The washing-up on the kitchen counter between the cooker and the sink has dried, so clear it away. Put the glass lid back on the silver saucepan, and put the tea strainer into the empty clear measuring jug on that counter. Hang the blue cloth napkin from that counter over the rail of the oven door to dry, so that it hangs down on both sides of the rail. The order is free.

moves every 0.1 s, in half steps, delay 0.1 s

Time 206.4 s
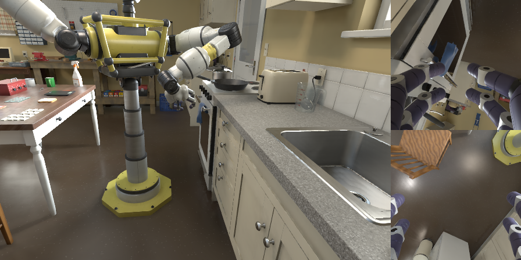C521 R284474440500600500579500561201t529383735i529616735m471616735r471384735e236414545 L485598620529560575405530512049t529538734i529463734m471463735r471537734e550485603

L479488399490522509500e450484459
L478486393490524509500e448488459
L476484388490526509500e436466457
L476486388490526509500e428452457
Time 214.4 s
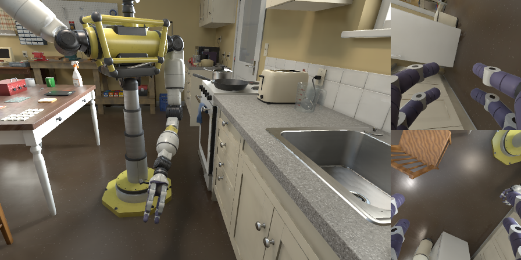C521 R284474440500600500579500561201t529383735i529616735m471616735r471384735e235414545 L454704469500529404478593528066t529546734i529454734m471454735r471546734e463625653

L554538588498486463500e454516569
L556538591500486464500e452514567
L553536592502486464500e455510563
L553536596502486464500e455508563
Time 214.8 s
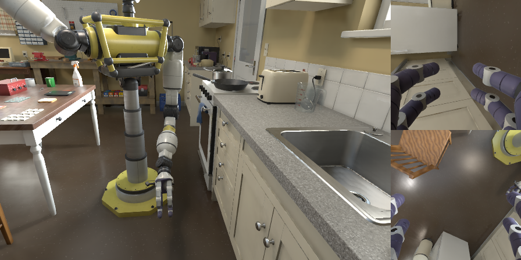C521 R284474440500600500579500561201t529383735i529616735m471616735r471384735e235414545 L467712488515527405502596527066t529546734i529454734m471454735r471546734e456629668

L550534600504488464500e453504561
L550534602506488465500e455502561
L550530602508488465500
L544528601508488465500
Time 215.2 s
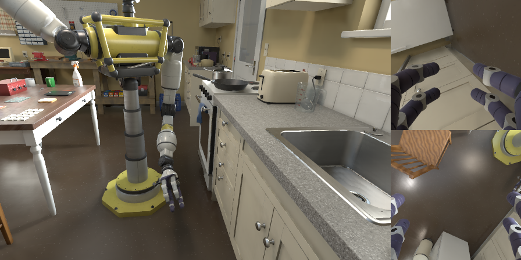C521 R284474440500600500579500561201t529383735i529616735m471616735r471384735e235414545 L478719510529525408525591533066t529546734i529454734m471454735r471546734e448630683

L542526600510490465500
L538526600512490467500
L536520597509490469500
L533518595509490471500
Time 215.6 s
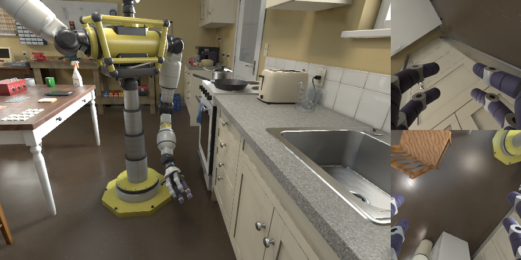C521 R284474440500600500579500561201t529383735i529616735m471616735r471384735e235414545 L487724531539524411544579542066t529546734i529454734m471454735r471546734e441630695

L530516588511492473500
L525512581511494473500
L523510579510494475500
L520510572510494477500
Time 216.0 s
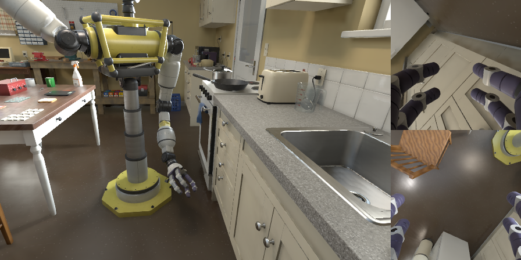C521 R284474440500600500579500561201t529383735i529616735m471616735r471384735e235414545 L494727550547523415558565549066t529546734i529454734m471454735r471546734e435628706

L519508566510494479500
L514506559509494483500
L513504553507496485500
L510504546507496485500
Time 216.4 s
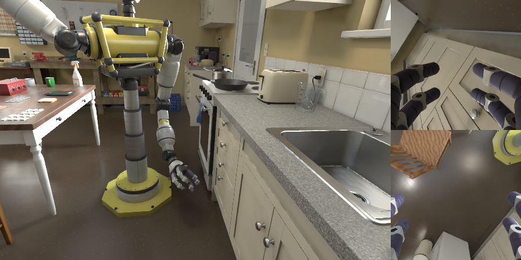C521 R284474440500600500579500561201t529383735i529616735m471616735r471384735e235414545 L498728564552522418565552555066t529546734i529454734m471454735r471546734e431626713

L510504538506498487500
L505502531506498491500
L506500525503498492500
L504500515
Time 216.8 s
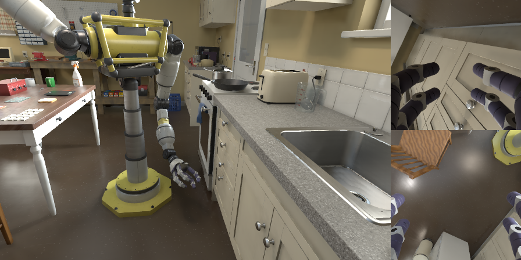C521 R284474440500600500579500561201t529383735i529616735m471616735r471384735e236414545 L500729572555521419569544558066t529546734i529454734m471454735r471546734e428625717

L503502507500498498500
hold
L500500500
hold
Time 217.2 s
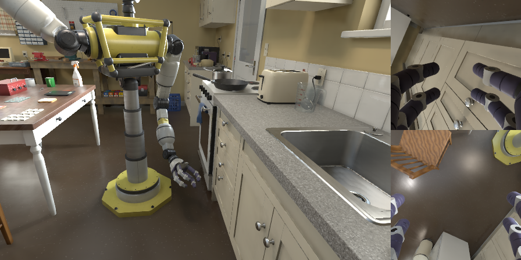C521 R284474440500600500579500561201t529383735i529616735m471616735r471384735e236414545 L500729574556521420569543559066t529546734i529454734m471454735r471546734e428625717

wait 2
L499498508
L498494522496498497500
L497486544492494497500
L495480566491490494500e490488535
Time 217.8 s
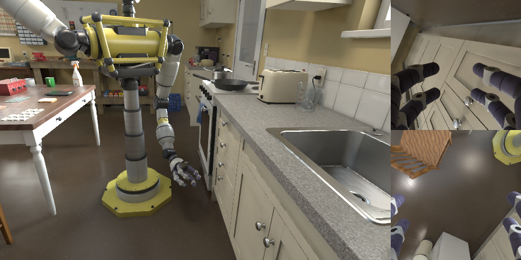C521 R284474440500600500579500561201t529383735i529616735m471616735r471384735e236414545 L500728576556520420569543559066t529546734i529454734m471454735r471546734e427624718

L494472584487488492500e490484545
L492466604486486489500e489482553
L490458620484484489500e488478559
L489452638482482487500e485472562
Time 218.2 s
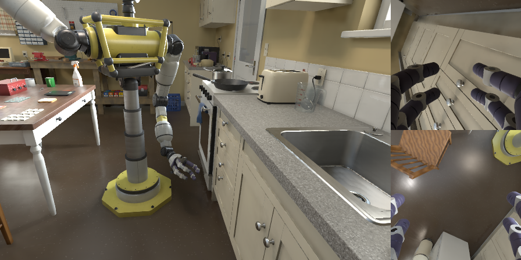C521 R284474440500600500579500561201t529383735i529616735m471616735r471384735e235414545 L499722593563512423566544561066t529546734i529454734m471454735r471546734e424621728

L487444648480482484500e487470563
L483438659479480482500e487468563
L480434665479478482500e488466561
L477434658481478481500e489468553
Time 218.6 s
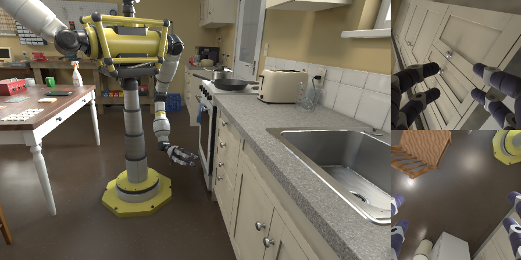C521 R284474440500600500579500561201t529383735i529616735m471616735r471384735e235414545 L497710624573499431562546564066t529546734i529454734m471454735r471546734e420613744

L476432650483478481500e490470547
L478436638485480481500e492472537
L479442624485482481500e493476529
L480450606487484484500e494482521
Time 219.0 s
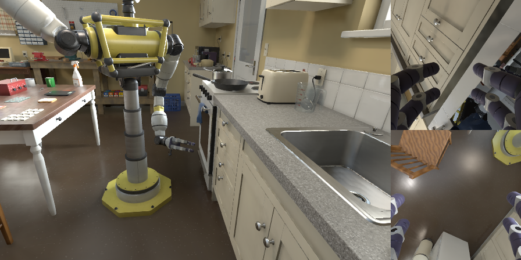C521 R284474440500600500579500561201t529383735i529616735m471616735r471384735e235414545 L492696656580485442557546568066t529546734i529454734m471454735r471546734e417603758

L482458582490488486500e496488513
L488470557492490488500e497494504
L495484532
hold
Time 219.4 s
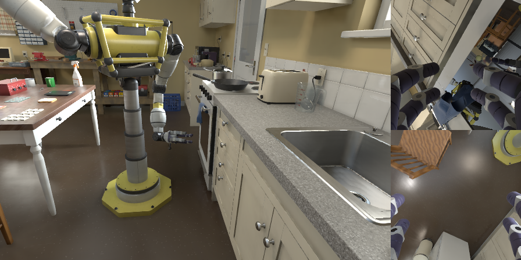C521 R284474440500600500579500561201t529383735i529616735m471616735r471384735e235414545 L488686675583477449556546569066t529546734i529454734m471454735r471546734e416598765

hold
hold
hold
hold
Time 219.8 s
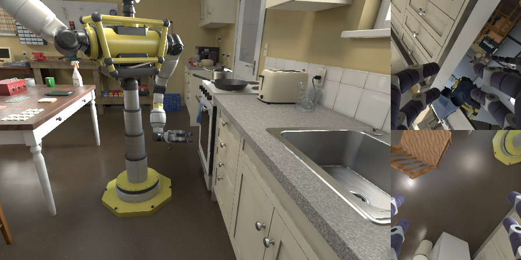C521 R284474440500600500579500561201t529383735i529616735m471616735r471384735e236414545 L488686676583474450556546569066t529546734i529454734m471454735r471546734e416599764

L505486507497500493500
L509472516494500485500
L518458525492500476500
L521446530489500470500
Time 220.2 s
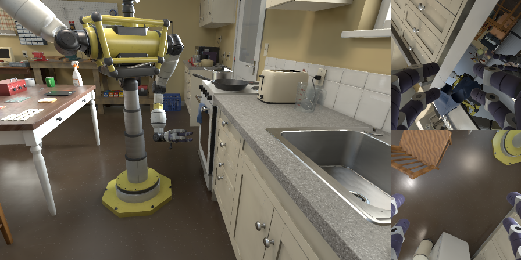C521 R284474440500600500579500561201t529383735i529616735m471616735r471384735e236414545 L489683677582469451558544569066t529546734i529454734m471454735r471546734e417600764

L525438531488500465500
L530438527488500465500
L532444516489500470500e541518495
L534450504492498478500e534510502
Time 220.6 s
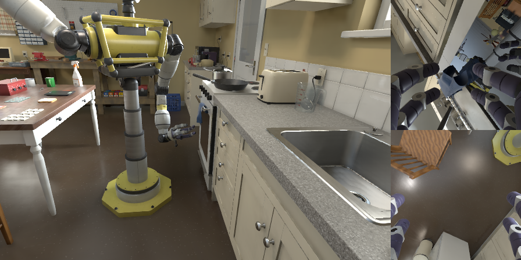C521 R284474440500600500579500561201t529383735i529616735m471616735r471384735e236414545 L494670683572449453567535565066t529546734i529454734m471454735r471546734e423602763

L534458494
L533462487
L531466483498500498500
L532470481
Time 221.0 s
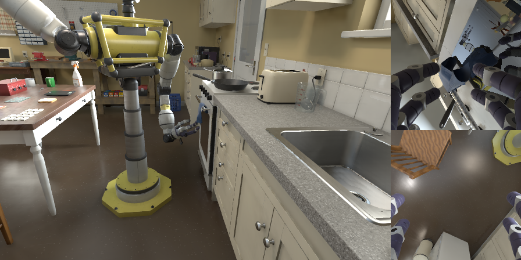C521 R284474440500600500579500561201t529383735i529616735m471616735r471384735e236414545 L501660683567441456570531565066t529546734i529454734m471454735r471546734e428602766

L532472479
L532470479
L530472481
L525478484
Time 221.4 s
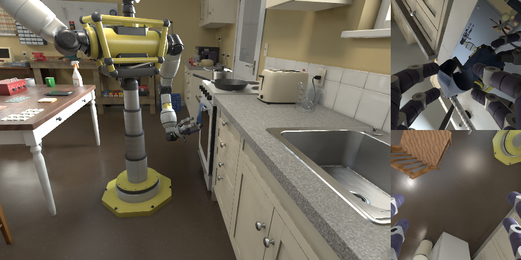C521 R284474440500600500579500561201t529383735i529616735m471616735r471384735e236414545 L507653678567440456570531564066t529546734i529454734m471454735r471546734e430601768

L514488490
hold
hold
hold
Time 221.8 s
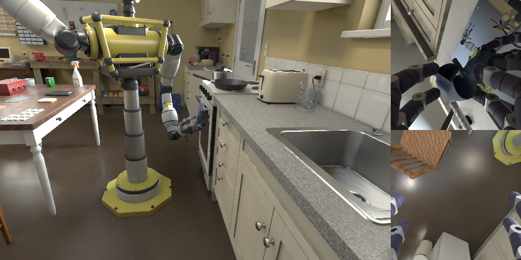C521 R284474440500600500579500561201t529383735i529616735m471616735r471384735e236414545 L511650676567440456570531564066t529546734i529454734m471454735r471546734e431600769

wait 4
Lt500495500i500505500m500505500r500495500
hold
Lt500495500m500505500
Lt500496500i500504500m500505500r500496500
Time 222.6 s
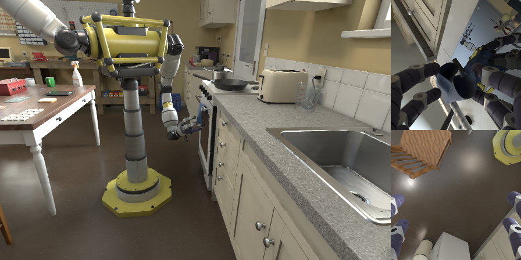C521 R284474440500600500579500561201t529383735i529616735m471616735r471384735e236414545 L511650676567440456570531564059t529542734i529458734m471457735r471542734e431600769

Lt500496500i500504500m500505500r500496500
Lt500496500i500504500m500505500r500496500
Lt500496500i500504500m500505500r500496500
Lt500496500i500504500m500505500r500496500
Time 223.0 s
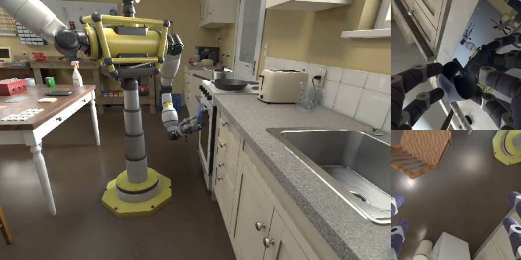C521 R284474440500600500579500561201t529383735i529616735m471616735r471384735e236414545 L511650676567440456570531564049t529537734i529462734m471463735r471538734e431600769

Lt500496500i500504500m500505500r500496500
Lt500496500i500504500m500505500r500496500
Lt500496500i500504500m500505500r500496500
Lt500496500i500504500m500505500r500496500
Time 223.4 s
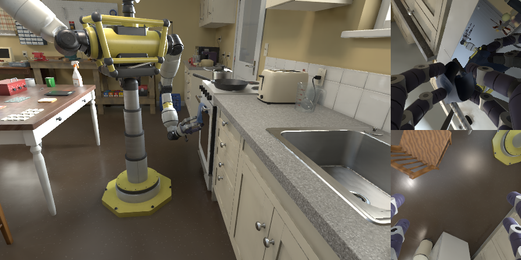C521 R284474440500600500579500561201t529383735i529616735m471616735r471384735e236414545 L511650676567440456570531564039t529532734i529467734m471469735r471533734e431600769

Lt500496500i500504500m500505500r500496500
Lt500496500i500504500m500505500r500496500
Lt500496500i500504500m500505500r500496500
Lt500496500i500504500m500505500r500496500
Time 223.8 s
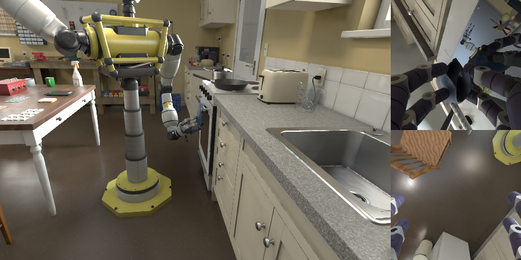C521 R284474440500600500579500561201t529383735i529616735m471616735r471384735e236414545 L511650676567440456570531564029t529526734i529472734m471475735r471528734e431600769

Lt500496500i500504500m500505500r500496500
Lt500496500i500504500m500505500r500496500
Lt500496500i500504500m500505500r500496500
Lt500496500i500504500m500505500r500496500
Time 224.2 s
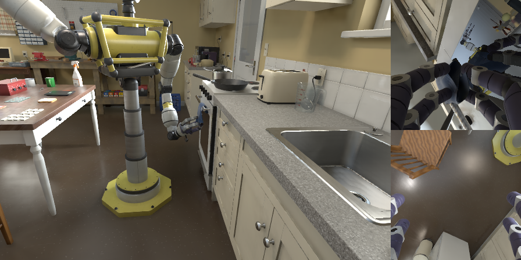C521 R284474440500600500579500561201t529383735i529616735m471616735r471384735e236414545 L511650676567440456570531564019t529521734i529476734m471481735r471523734e431600769

Lt500496501i500504501m500505500r500496501
Lt500496501i500504501m500505500r500496501
Lt500495500i500505500m500505500r500495500
Lt500494500i500506500m500506500r500494500
